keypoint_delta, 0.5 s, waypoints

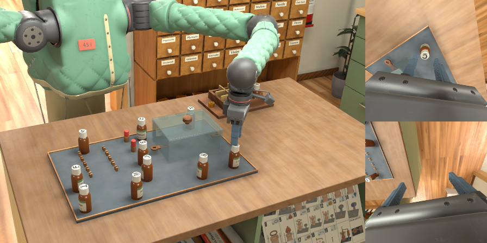R -578 577 1053, 0 100 0, -83 0 -56, 110. L 187 743 1211, 1 100 -1, -30 -1 -95, 40. Base. Camera 861, 2 50 87, 100 -4 0

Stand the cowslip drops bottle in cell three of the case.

R500500500500500500500500500 L501530503 B500500500
